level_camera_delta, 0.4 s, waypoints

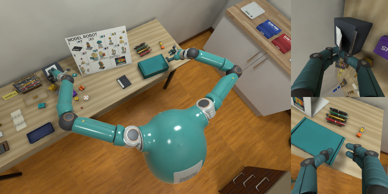R 248 950 692, -45 77 45, 57 -14 81, 31, tips 0 -24 146, 12 24 147, -12 23 146. L -593 976 520, -72 51 46, 32 85 -43, 0, tips 0 7 145, 12 -6 146, -12 -6 146. Base. Camera 1877, 7 94 34, 100 -7 0

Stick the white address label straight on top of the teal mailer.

R500500500500500500501t500500500i500500499m500500500 L496460510484500488500t500493497i500505498m500507497 B500500500
